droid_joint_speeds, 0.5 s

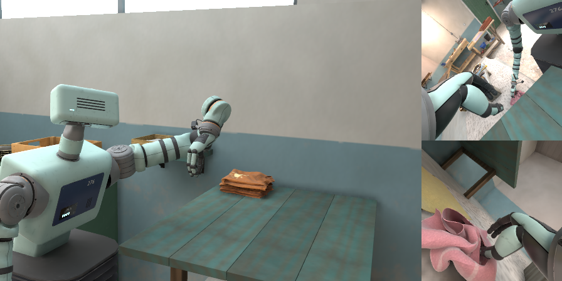R joints 21 20 -21 59 -23 24 27, 530 -184 441, 51 27 -81, 72 38 58, 31, tips 13 18 105, 18 61 105, 3 61 105. L joints 104 70 -45 101 158 -102 3, 478 127 1043, 0 0 -100, 7 100 0, 19, tips 13 -23 105, 18 -55 105, 3 -55 105. Torso joints 108. Base. Camera 944 -900 1324, -38 91 -16, 92 39 3

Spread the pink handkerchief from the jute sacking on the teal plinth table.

[0.06, -0.03, 0.00, -0.06, 0.00, -0.01, 0.00, 0.62, 0.000, 0.000, 0.000, 0.000, 0.000, 0.000, 0.000, 0.000, 0.000, 0.00, 0.00, 0.00, 0.00, 0.00, 0.00, 0.00, 0.77, 0.000, 0.000, 0.000, 0.000, 0.000, 0.000, 0.000, 0.000, 0.000, 0.000, 0.000, 0.000, 0.000]
